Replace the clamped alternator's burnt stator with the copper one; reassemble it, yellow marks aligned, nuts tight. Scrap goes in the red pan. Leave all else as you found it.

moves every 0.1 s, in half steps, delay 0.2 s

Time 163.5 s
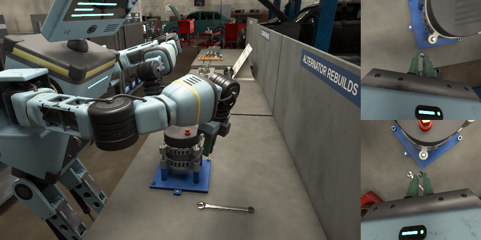C523 R516601431482598509545500589012e463555382 L479601481519598491455500411012e486534561

R475502539500440500500 L528500457500440500500
R483504528500460500500 L519502471499458498500
R491498518500478500500 L508500485497478499500
R496500506 L503502496
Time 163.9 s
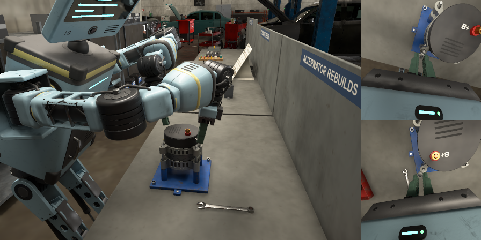C523 R511599439480598500502500600012e466554387 L484598472521598500498500400012e485531548

L502500499500500500500
L500500500
hold
hold
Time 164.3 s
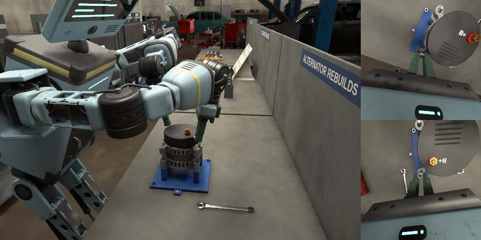C523 R511599439479598500499500600012e466554387 L484598472521598500501500400012e485531547

hold
R503516501 L499514498
R505530502 L498528496
R503532501 L499530498
R500520500e500504500 L502520499
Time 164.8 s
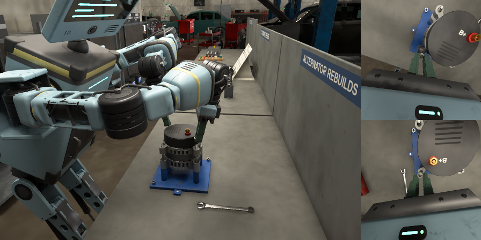C523 R511601439479598500499500600012e466555388 L484600472521598500501500400012e486532546

R500512500e501498502 L500512500
hold
hold
hold
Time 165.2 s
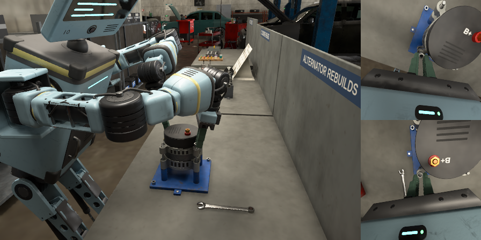C523 R511605440479598499499500600012e466556388 L484603471522598500501500400012e486533546

L503508501
L505506502
L504506503
L503506505
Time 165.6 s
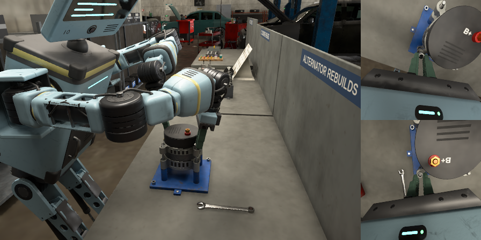C523 R511605440480598500499500600012e466556388 L484603472521598500501500400012e486533546

L497502504
L494500501
L493500499
L492500497
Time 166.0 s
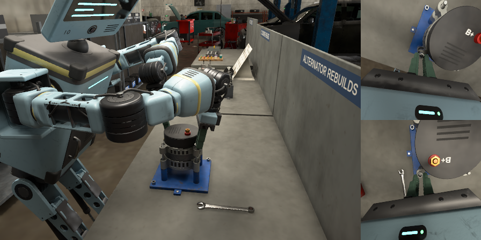C523 R511605440479598500499500600012e466556388 L484604472521598500501500400012e486533547

L493500495
R500500500500500500500 L495498494
L499498494
hold
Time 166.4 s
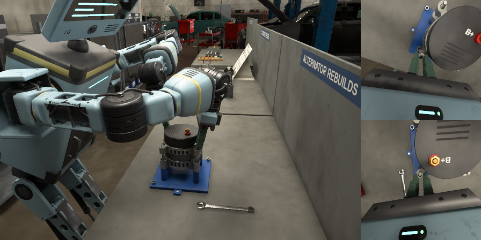C523 R511605440479598499499500600012e466556388 L484604472521598501502501400012e486533546

L501500497
L502500499
L500502500
L497504499
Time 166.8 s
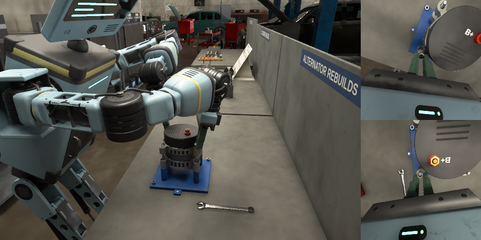C523 R511605440479598500499500600012e466556388 L484604472521598500501500400012e486534546

hold
hold
L497500499
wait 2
R500502500 L500504500
R499506498500508500500 L503506501500508500500
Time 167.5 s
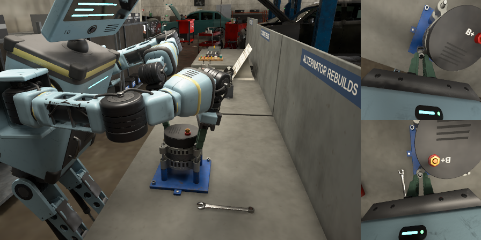C523 R511605440479598500499500600012e466556388 L484604472521598500501500400012e486534546

R500506496500544500500 L504506503500544500500
R499504494500582500500 L502502504500582500500e503508538
R499504494500600500500 L504500503500600500500
R497502495500602500500e476500460 L504500505500602500500
